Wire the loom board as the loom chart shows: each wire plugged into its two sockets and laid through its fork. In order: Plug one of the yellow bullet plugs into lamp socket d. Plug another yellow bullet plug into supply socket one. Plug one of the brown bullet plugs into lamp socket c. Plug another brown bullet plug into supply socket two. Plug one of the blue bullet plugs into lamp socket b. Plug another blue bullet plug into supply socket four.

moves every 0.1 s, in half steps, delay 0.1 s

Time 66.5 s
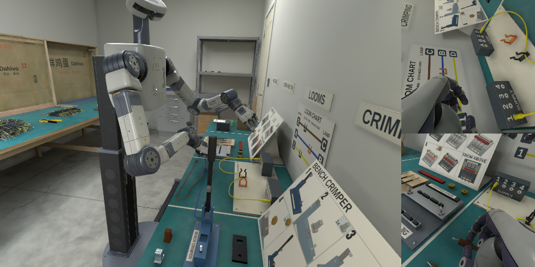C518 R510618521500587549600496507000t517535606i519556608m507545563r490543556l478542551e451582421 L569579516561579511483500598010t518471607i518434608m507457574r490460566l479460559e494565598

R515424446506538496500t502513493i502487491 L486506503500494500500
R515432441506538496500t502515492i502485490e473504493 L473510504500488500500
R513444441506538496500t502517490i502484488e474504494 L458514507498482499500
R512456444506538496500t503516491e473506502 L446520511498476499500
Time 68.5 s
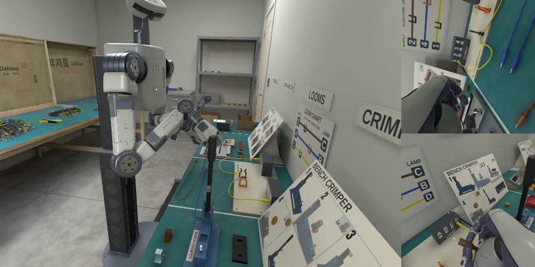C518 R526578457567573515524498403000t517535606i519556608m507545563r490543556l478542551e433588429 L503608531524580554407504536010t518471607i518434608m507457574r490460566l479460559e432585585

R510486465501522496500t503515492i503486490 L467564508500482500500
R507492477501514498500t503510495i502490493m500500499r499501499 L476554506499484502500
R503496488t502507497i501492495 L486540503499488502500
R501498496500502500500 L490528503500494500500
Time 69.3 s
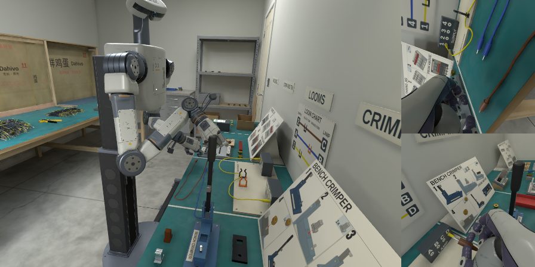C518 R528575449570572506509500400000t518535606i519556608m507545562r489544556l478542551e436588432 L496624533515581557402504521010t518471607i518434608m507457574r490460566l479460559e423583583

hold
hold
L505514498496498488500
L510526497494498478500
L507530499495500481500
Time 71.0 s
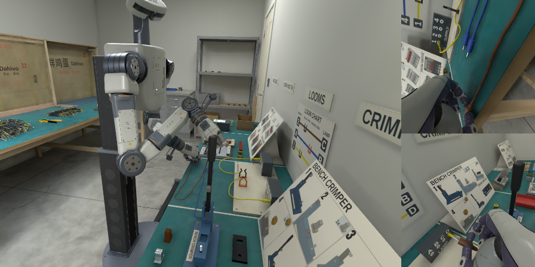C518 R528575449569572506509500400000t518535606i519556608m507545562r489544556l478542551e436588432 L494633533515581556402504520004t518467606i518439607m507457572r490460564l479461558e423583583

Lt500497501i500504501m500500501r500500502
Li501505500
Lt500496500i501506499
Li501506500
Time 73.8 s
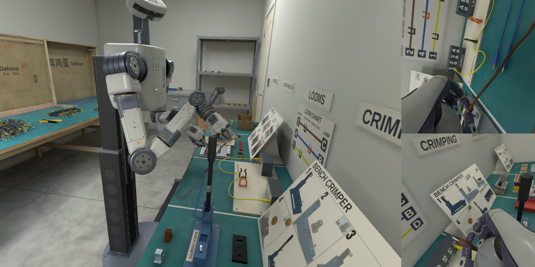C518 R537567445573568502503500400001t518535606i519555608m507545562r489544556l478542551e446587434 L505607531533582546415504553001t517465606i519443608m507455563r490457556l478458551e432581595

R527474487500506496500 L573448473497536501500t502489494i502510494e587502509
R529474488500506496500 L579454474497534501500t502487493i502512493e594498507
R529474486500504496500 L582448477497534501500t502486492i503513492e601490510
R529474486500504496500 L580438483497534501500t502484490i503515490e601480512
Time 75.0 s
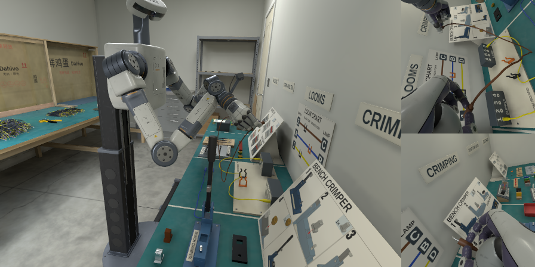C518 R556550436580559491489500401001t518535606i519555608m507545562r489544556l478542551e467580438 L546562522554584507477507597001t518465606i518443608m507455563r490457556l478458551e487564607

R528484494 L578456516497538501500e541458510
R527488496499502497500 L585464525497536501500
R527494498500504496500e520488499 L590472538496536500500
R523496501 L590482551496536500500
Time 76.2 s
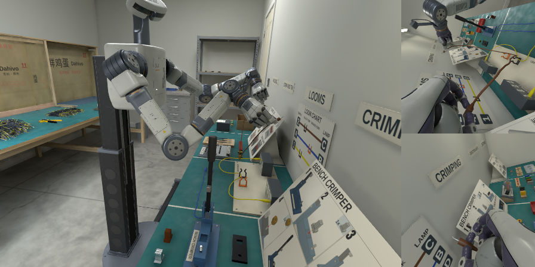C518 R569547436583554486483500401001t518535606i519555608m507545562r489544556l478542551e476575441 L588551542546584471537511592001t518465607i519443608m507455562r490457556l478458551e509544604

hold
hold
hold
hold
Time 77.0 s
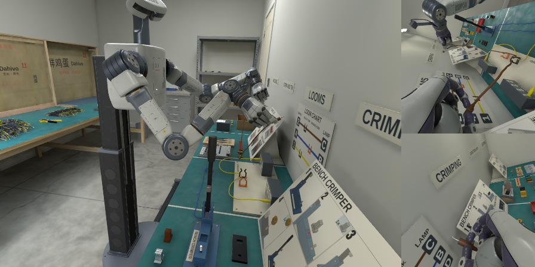C518 R569547436583554486483500401001t518535606i519555608m507545562r489544556l478542551e476575441 L588551542546584472537511592001t518465606i520443608m507455562r490457556l478458551e509544603

hold
hold
hold
hold
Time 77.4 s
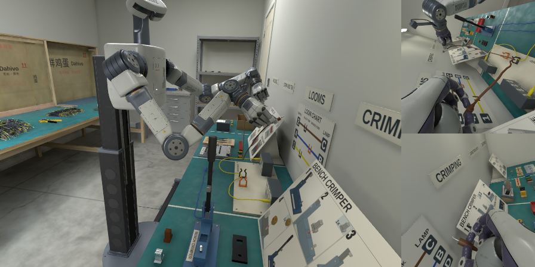C518 R569547436583554486483500401001t518535606i519555608m507545562r489544556l478542551e476575441 L588551542546584472537511592001t518465606i520443608m507455562r490457556l478458551e509544603

hold
hold
hold
hold
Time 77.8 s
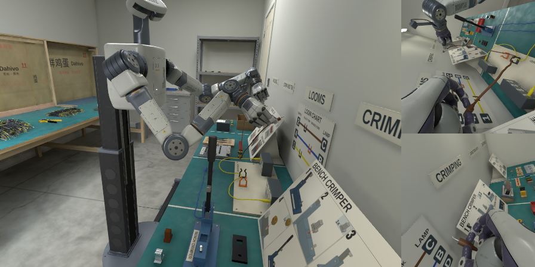C518 R569547436583554486483500401001t518535606i519555608m507545562r489544556l478542551e476575441 L588551542546584472537511592001t518465606i520443608m507455562r490457556l478458551e509544603

hold
hold
hold
hold
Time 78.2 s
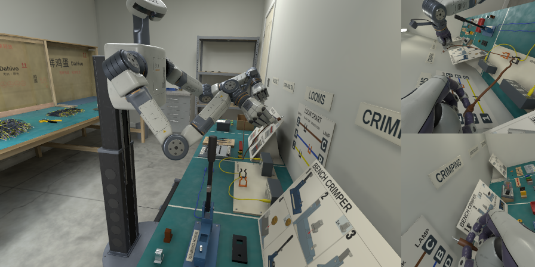C518 R569547436583554486483500401001t518535606i519555608m507545562r489544556l478542551e476575441 L588551542546584472537511592001t518465606i520443608m507455562r490457556l478458551e509544603

hold
hold
hold
hold
R502504494 L503504497
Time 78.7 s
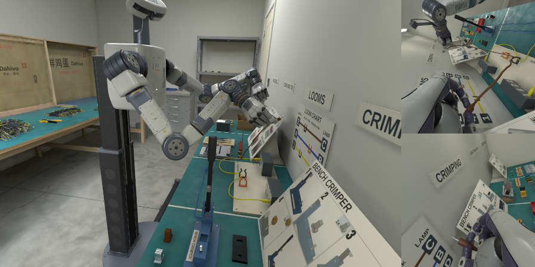C518 R569547436583554486483500401001t518535606i519555608m507545562r489544556l478542551e476575441 L588551542546584472537511592001t518465606i520443608m507455562r490457556l478458551e509544603

R504508489t500506498i502492494 L506508491
R505510487 L505508487
R504508489 L505508487
R504508489 L504508489
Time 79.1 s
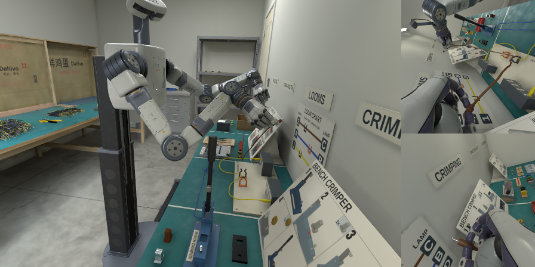C518 R570548434583554486483500401001t517534606i519555608m507545562r489544556l478542551e476575440 L589553540546584472537511592001t518465606i520443608m507455562r490457556l478458551e510544602

R504508489 L504508489
R504508489500502500500 L504508489
R504510489 L504510489
R503518493 L503518493t502492496
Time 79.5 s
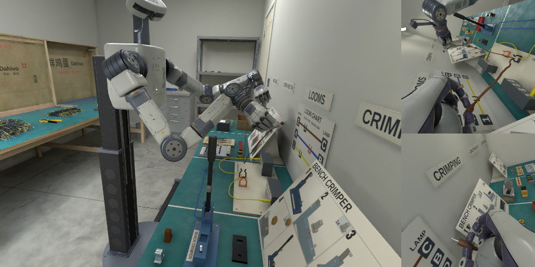C518 R571550431583554486483500402001t517534606i519555608m507545562r489544556l478542551e475576439 L590554538546584472537511592001t518465606i520443608m507455562r490457556l478458551e510545600

R501526498 L501526498
R500532500e484508491 L500532500
R500532500 L500534500
R500536500 L500538500
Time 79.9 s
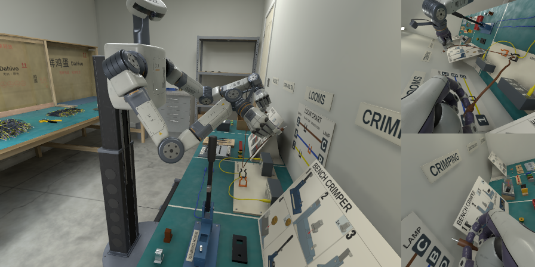C518 R571556431583554485483500402001t517534606i519555608m507545562r489544556l478542551e473577438 L590560537546584472537511592001t518465606i520443608m507455562r490457556l478458551e510547600

R500540500e484508485 L500538500
R500538500e488502470 L500538500
R497536503e487502478 L498540499502500501500
R484520519499500502500 L496544494505498498500
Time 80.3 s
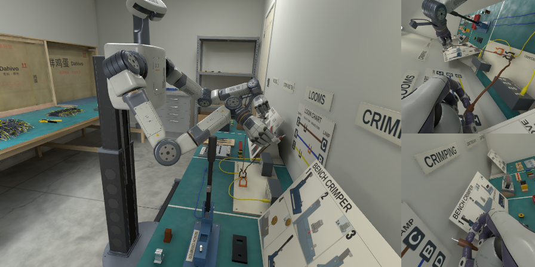C518 R571564431583554485482500402001t517534606i519555608m507545562r489544556l478542551e470578434 L590569537546584472537511592001t518465606i520443608m507455562r490457556l478458551e508550599

R467502540499500504500t502507497 L494550489508494497500
R450490560498500506500 L489562485510492496500
R439488571497500507500t501508496i501491494 L486574481512492496500
R431492576498502510500t501510496i501490493m500500501 L486578477512492496500
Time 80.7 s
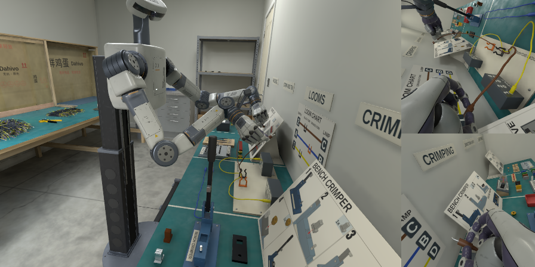C518 R563565440581556485483498402001t518534606i519555608m507545562r489544556l478542551e467580437 L589581535549585479533504594001t518465606i520443608m507455562r490457556l478458551e505554599

R425498574496502509500t502512495i503488492 L488578476513490494500
R420514561495502513500t502513494i503487491 L488568480511492494500
R415532546493502519500t502515492i503486489e450522534 L489554485510494497500t502491495i500508495
R417552525491504522500t503516491i504484488e431526533 L487536484507494499500t502492496
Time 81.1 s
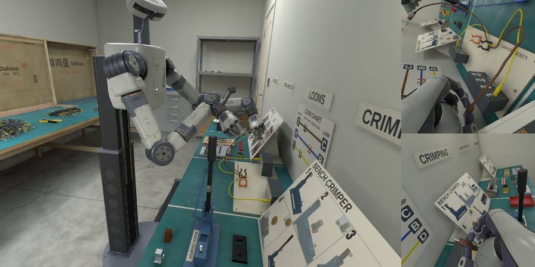C518 R546566454576563482482493402000t518535606i519555608m507545563r489544556l478542551e461584446 L586596531553584490527495596001t518465606i520443608m507455562r490457556l478458551e500560597

R425568504490504524500e421524526 L483522483505494498500
R441582485490504524500t502515493i503485490e420520517 L478516478506496496500i501507496
R461590474490502524500t502513494i503487491m500500499e426514512 L474520474508496497500
R486592460491502522500t502511495i503488492 L471524471510494497500
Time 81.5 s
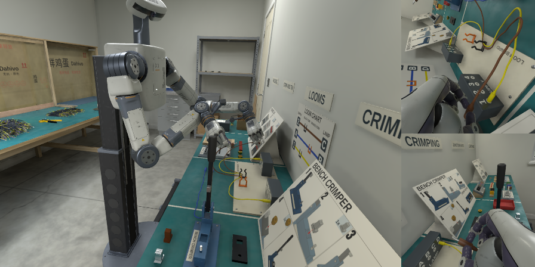C518 R531582454564573475481483403000t518535606i519555608m507545563r489544556l478542551e445589451 L582602527555584496523490597002t520466607i518443608m507455562r490457556l478458551e498563596

R507594451493504519500t501506497i502492494 L470526468510492497500
R522592446494504515500t501507497i502491494 L470530467510492497500
R530588447496502516500t501509496i502490493e513498467 L470530467510492496500
R536574454496502516500t501511495i502488492e530496467 L473530472510492496500
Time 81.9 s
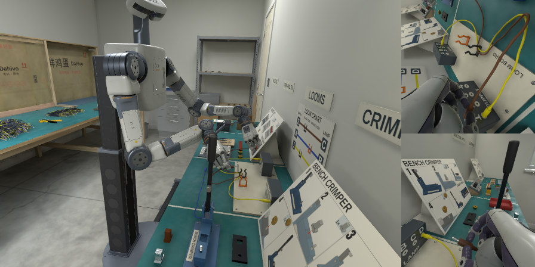C518 R533602443553579470482476405001t518535606i519555608m507545562r489544556l478542551e439590449 L576607520556583505518482597002t520466607i518443608m507455562r490457556l478458551e495566594

R542562461495502513500t502513494i503487491 L480530475510494497500
R547548474496500511500t502515492i503485489 L491530479
R552540482496500509500t503516491i503484488 L498532484t499491495
R555532486496502509500 L504532491
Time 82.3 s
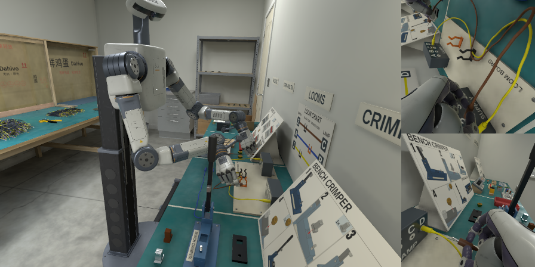C518 R542615436545583466484471406000t518535606i519555608m507545562r489544556l478542551e446588445 L573614515557581512514476596002t520466607i518443608m507455562r490457556l478458551e494570590

R558526489498502510500 L511530494
R559522491498500510500 L515526495
R555522492497500507500e563474499 L514520497
R543518494498500506500e556474490 L509514499
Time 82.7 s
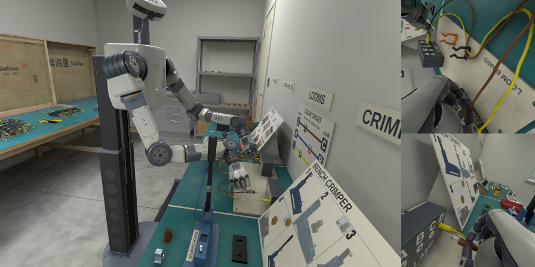C518 R553621433539585464485468407000t518535606i519555608m507545562r489544556l478542551e459585448 L575620514557581511514477596001t519465607i518443608m507455562r490457556l478458551e494571586

R528510494499500504500e538480491 L507510499501500498500
R514504497499500502500t502514493i503485490
Rt502513494i503487491
Rt501508497i502491494l500500499 L499500502
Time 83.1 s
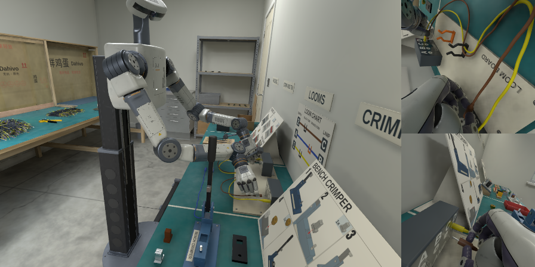C518 R560623432536585463485466407000t518535606i519555608m507545562r489544556l478542551e468580447 L576622514558581512514476596001t519465607i518443608m507455562r490457556l478458551e494571585

Rt501506497i501492494
Rl501500500
hold
hold
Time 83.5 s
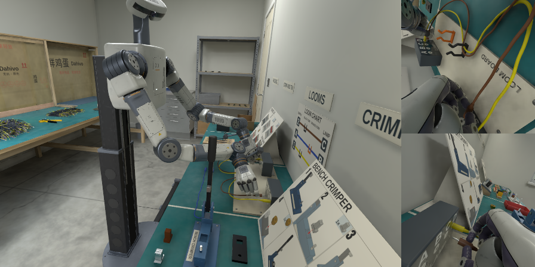C518 R560623432536585463485466407001t518534606i519555607m507545562r489544555l478542550e468580447 L576622514558581512514476596001t519465607i518443608m507455562r490457556l478458551e494571585

R503500499 L503500499499502502500
R507502499 L508500497501510503500
R512502498500502500500e517490494 L510500496501514503500
R512502498e521490491 L510500497
R510500496e516492491 L507500499
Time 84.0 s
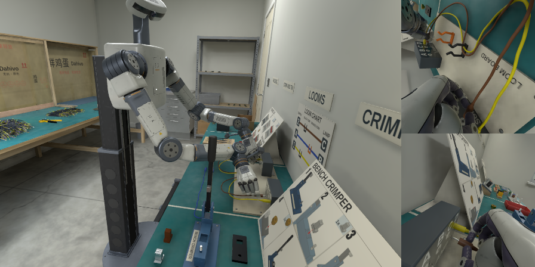C518 R561624432536585462485466407001t518534606i519555607m507545562r489544555l478542550e470579446 L578622513557582509520476595001t519465607i518443608m507455562r490457556l478458551e497570584

R508500497 L507498499
R507498499 L507500499
L507500499
R504500500500498500500 L504500500
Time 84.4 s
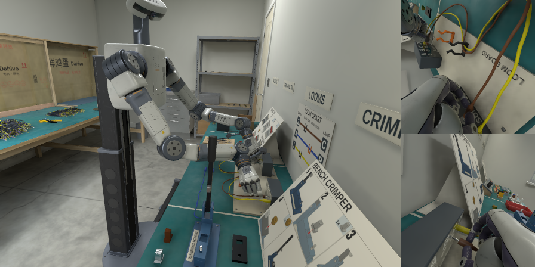C518 R563624431536585462485466407001t518534606i519555607m507545562r489544555l478542550e473578445 L579622513557582508521476595001t519465607i518443608m507455562r490457556l478458551e498569583

R505498498 L504500500
R504498500499498502500 L504500500
R504498500t501508497m500500501 L504500500t500490494
Rt501510496i502490493 Lt500488493i502509495
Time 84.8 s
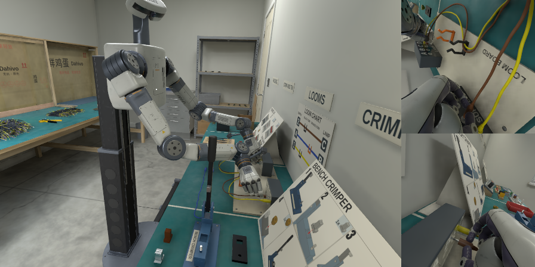C518 R563623431536585463486465407001t518534606i519555607m507545562r489544555l478542550e473578445 L580622513557582508521476595001t519465607i518443608m507455562r490457556l478458551e498569583

Rt502511495i503488492 Lt500487492i502511494
Rt502513494i503487491 Lt500485491i502513492
Rt502515492i503485489 Lt501483490i503515491
Rt503519489i504482486 L504502500499502497500t501480487i503518488
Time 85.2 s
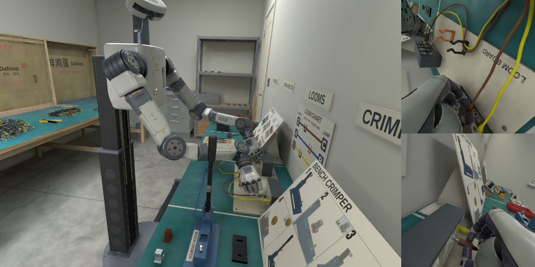C518 R564623431536586463486465407001t518535606i519555607m507545563r489544555l478542550e473578445 L580622513557582508521476595001t519465606i518443608m507455562r490457556l478458551e498569583

R507500499501500498500i504481486 L506502496498504495500t502479486
R511498500t503520488i504480485 L510502497498504488500i503519487
R511498500 L513502501496504479500
L510504502494504472500
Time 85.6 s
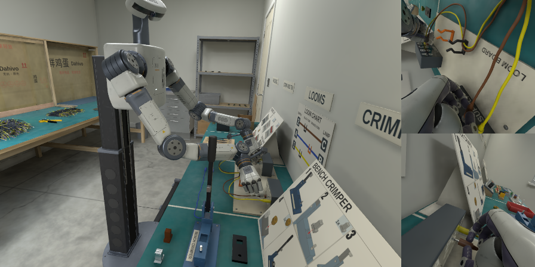C518 R564623431536585463486466407000t518535606i519556608m507545563r489544555l478542550e473577445 L581622513561579506521476595001t519465607i518443608m507455562r490457556l478458551e498570583

R509500499501500498500 L510500502493504469500
R513500501500500496500 L512500503494502472500
R517500500499500493500 L514500501495500474500
R517498500 L516500502497500481500
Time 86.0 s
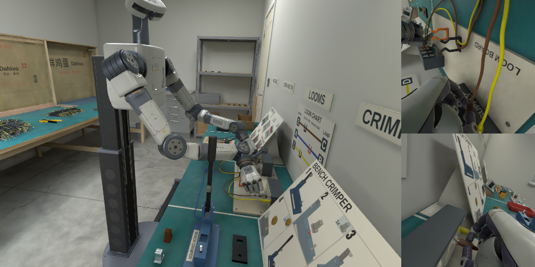C518 R565623431537585463485466407000t517535606i519556608m507545563r489544555l478542550e474577446 L582622513576565501519476595001t520465606i518443608m507455562r490457556l478458551e492573587

R515494500 L516496502497500490500
R517494500501500498500
R516498504 L517500505
R516502504e516490498 L517504507501498498500
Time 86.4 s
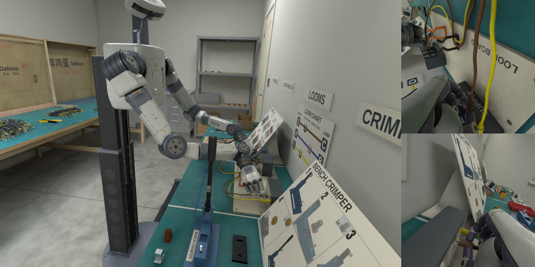C518 R565623431539584462484466407000t516535606i519556608m507545563r489544555l478542550e474577446 L582621512581559500517476596001t520465606i518443608m507455562r490457556l478458551e489574588

R514506501e516488491 L516506504
R514506497e513492490 L517508500
R515502495 L516506498
R516498493 L516502498t499480486
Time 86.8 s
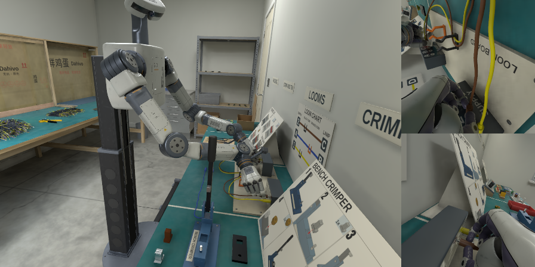C518 R566623431540584462484466407000t516535606i519556608m507545563r489544555l478542550e476575444 L582622513581558501517476596001t520465606i518443608m507455562r490457556l478458551e489574587

R516496498 L517498500
R517494500 L518496503
R517498505 L519500506
R519502506 L519506507
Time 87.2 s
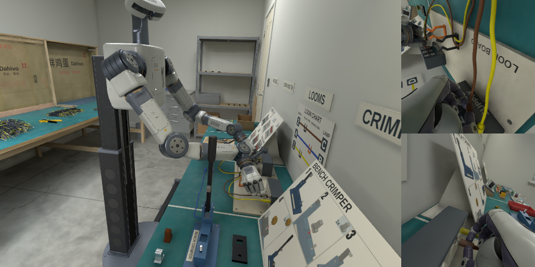C518 R566623431539584462484466407000t516535606i519556608m507545563r489544555l478542550e476576444 L582621512581559501517476596001t519465606i518443608m507455562r490457556l478458551e489574587

R517506500 L517508505
R514506497t506520489i505480484 L519510501
R513502494 L518506499
R513498494 L517502496
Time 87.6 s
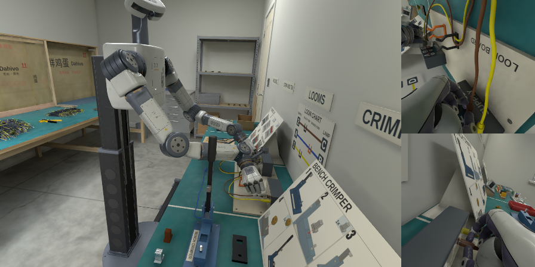C518 R566623431540584462484466407000t516535606i519556608m507545563r489544555l478542550e476575444 L583621512581558501517476596001t518465605i518443608m507455562r490457556l478458551e490574587

R514496497 L518500499
R514496501 L520498504
R516498504 L521502506
R515502506 L520504508
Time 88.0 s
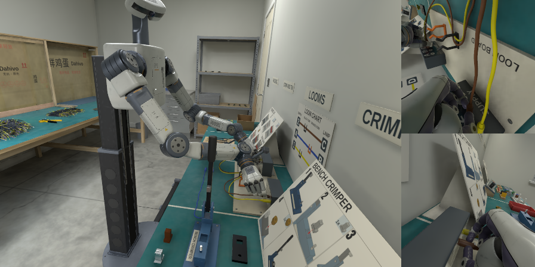C518 R567623431539584462484466407000t516535606i519556608m507545563r489544555l478542550e476575444 L583621512581559501517476596001t518465605i518443608m507455562r490457556l478458551e490574587

R514504501 L516510504
R514506497 L514510501
R514502493 L514508497
R514500493 L514506497
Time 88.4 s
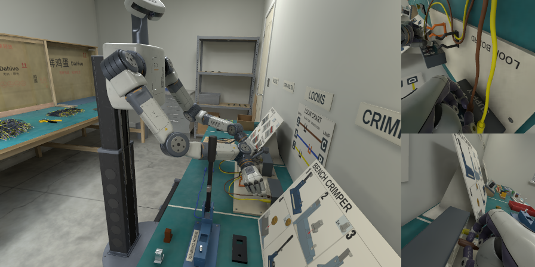C518 R567623431540584462484466407000t516535606i519556608m507545563r489544555l478542550e477575445 L584621512581558501516476596000t518464605i518443608m507455562r490457556l478458551e490573586

R517500496 L515504500t501480488i504519486
R515500500 L516504502
hold
L514506503
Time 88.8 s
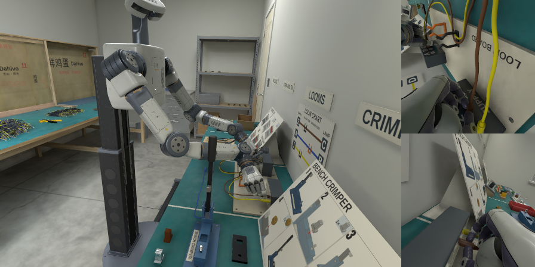C518 R567623431539584462484466407000t516535606i519556608m507545563r489544555l478542550e477575444 L584621512581558501516476596000t518464605i519443608m507455562r490457556l478458551e490573586

hold
hold
R509500499 L507506503
R504500501 L503506503
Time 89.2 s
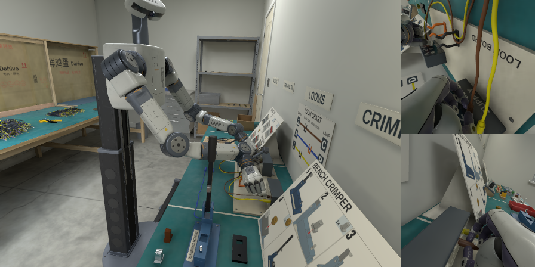C518 R567623431539584462484466407000t516535606i519556608m507545563r489544555l478542550e477575444 L584621512581558501516476596000t517464605i519443608m507455562r490457556l478458551e490573586

R499500502 L500506504
R495500502 L496506505
hold
Rt505518490i504482485
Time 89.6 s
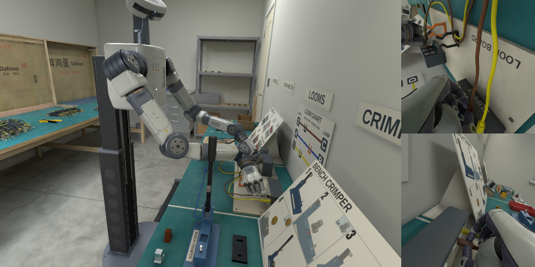C518 R566623431540584462484466407000t518535606i519556608m507545563r489544555l478542550e475576444 L584621512581558501516476596000t517464606i519443608m507455562r490457556l478458551e490574587

Rt505520489i505480484
hold
Rt504516492i504484488 Lt502485491i503516489
R500500500t501505498i501494497 L499502502t500495497i501506497
Rt500499500i500501500 L500500500500500500500t500501500i500499500
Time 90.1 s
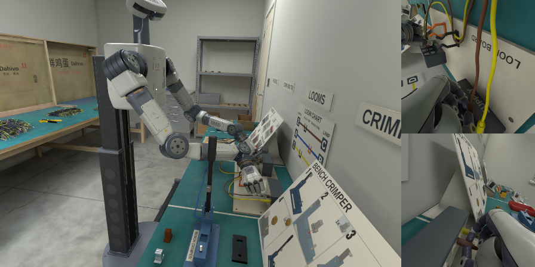C518 R566623431539584462484466407000t518535607i519556608m507545563r489544555l478542550e475576444 L584621512581558501516476596000t517464606i519443609m507455562r490457556l478458551e490574587

Rt500496501i500503500 L502500501t500503501i500497500
Rt500495501i500505500 L502500501t500506501i499494500
R501498498t500492501i499510499m500499505r500498504l500499504 L500496500t500508501i499491500m500501505r500502504l501502503
R498492499t500497499i499507499m500498507r501497506l500499503 L496492499t500504500i499494499m500502507r500501503l501503504
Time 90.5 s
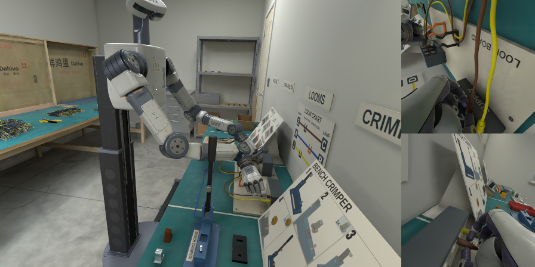C518 R566623431539584462484466407007t518530607i518560608m507545563r489544556l478542551e475576444 L584621512581558501516476596007t517469607i518438609m507455562r490457556l478458551e490574587

R493484501m500499507r500498507l501498505 L494484500i500498499m500502508r500502506l500501503
R488476502m500500506r500500504l501499502 L490478503t501500500m500500506r500501504l500501502
R482462501r500501503l500500502 L491478505i500501500m499499505r500500504l500500502
R474448505i500499500r500500502l500500502 L491482505r500500502
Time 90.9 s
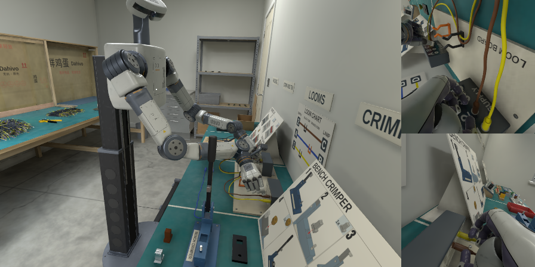C518 R564619431540584463484466407011t518528606i518566607m507543572r490541563l478540556e474577442 L582617513581558501516476596011t517471607i518434608m507457572r490459562l478460555e489573588

R464438516502496501500m499500501e474512474 L491480505r500500502l500500502
R458440524501492503500r500499501l500500502e470514473 L491478507r500500502e491504507
R460458529503480503500m500500501r500499501e464514471 L490474509r500500502l500500502e490502509
R468478530504468506500l501500501 L488474508l501500502e492498514
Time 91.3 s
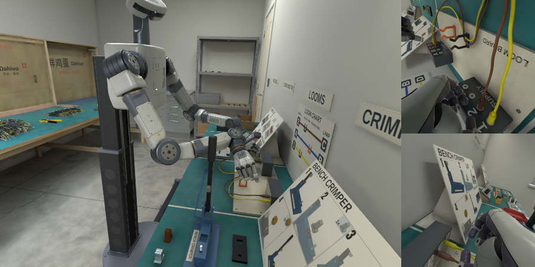C518 R557606435540585465489467406011t518528606i518565607m506543574r490541565l478540558e468580437 L581613514581558501516476596011t518472607i518435608m506456574r490459565l478460557e488573591

R474492533504464506500r500500501 L487472510r500501501
R474498539506462507500l501500501 L486468507
R473500541507462505500l500499501 L486464507l500501501
R472500543507462505500 L486464507499498502500
